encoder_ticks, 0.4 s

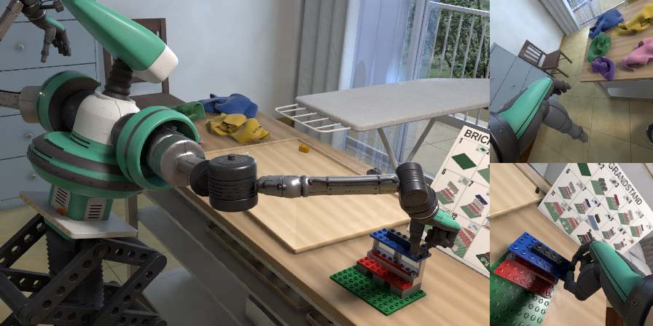R joints 82 108 -63 59 122 -66 -45, 357 -764 95, 2 -1 -100, 99 -11 3, 4, tips 17 33 106, 19 58 108, 6 45 63, -10 43 56, -22 42 51. L joints 115 132 -32 123 111 -110 21, 196 471 289, -2 0 -100, -90 -43 2, 96, tips 15 12 123, 21 -106 124, 4 -106 125, -13 -107 122, -28 -104 102. Torso joints 113. Base. Camera -658 -1230 719, 66 65 -39, 72 -70 5
2980,3278,1330,2720,3431,1292,1537,4,17,33,106,19,58,108,6,45,63,-10,43,56,-22,42,51,3354,3551,1684,3444,3310,794,2290,96,15,12,123,21,-106,124,4,-106,125,-13,-107,122,-28,-104,102,113,0,0,2048

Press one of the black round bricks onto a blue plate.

2981,3273,1321,2716,3436,1297,1532,0,18,41,103,21,48,102,6,45,63,-10,43,56,-22,42,51,3353,3550,1686,3444,3310,794,2292,96,15,12,123,21,-106,124,4,-106,125,-13,-107,122,-28,-104,102,113,0,0,2048
